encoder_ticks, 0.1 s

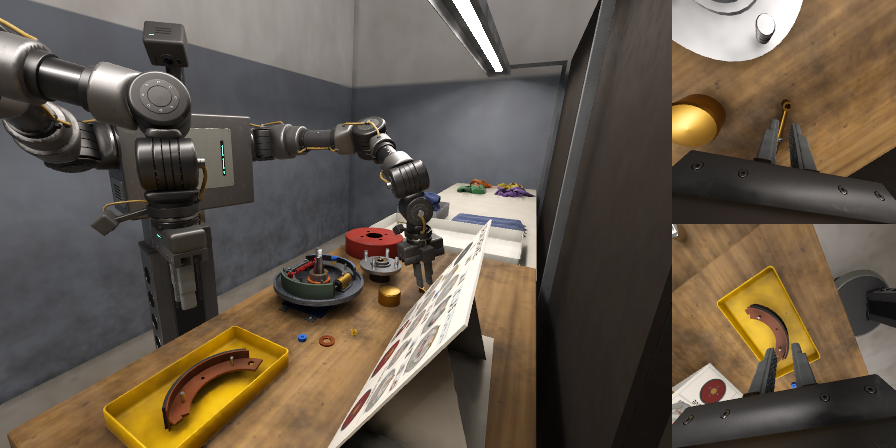R joints 113 23 -116 96 -71 19 74, 552 -203 172, 0 0 -100, -100 5 0, 22. L joints 97 26 -126 66 -65 6 101, 654 374 45, 11 19 -97, 50 84 22, 16. Torso joints 752. Base. Camera 1039 -355 425, -68 68 -27, 70 71 2
3333,2314,725,3140,1238,2267,2887,22,3155,2343,618,2794,1308,2118,3194,16,752,0,0,2048

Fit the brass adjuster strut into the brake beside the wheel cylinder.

3333,2314,725,3139,1238,2267,2887,22,3128,2337,616,2767,1327,2115,3183,16,752,0,0,2048
